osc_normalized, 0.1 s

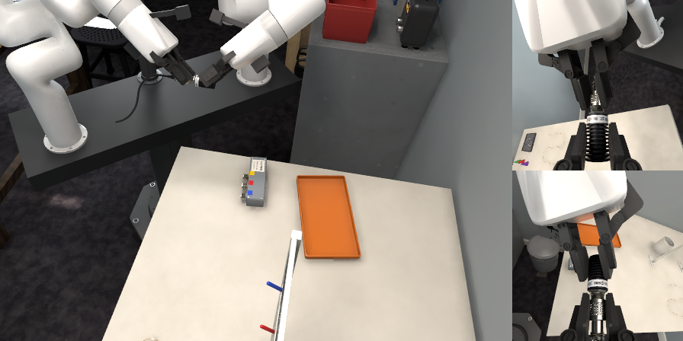R 366 -50 295, 66 40 -64, 72 -59 36, 17. L 407 7 291, -12 -84 -52, -58 49 -65, 24. Camera 1081 -305 856, -53 35 -77, 51 86 4

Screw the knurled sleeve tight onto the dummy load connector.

[0.012, -0.017, -0.002, 0.182, 0.221, -0.006, 1.00, 0.000, 0.000, 0.000, 0.000, 0.000, 0.000, 0.99]
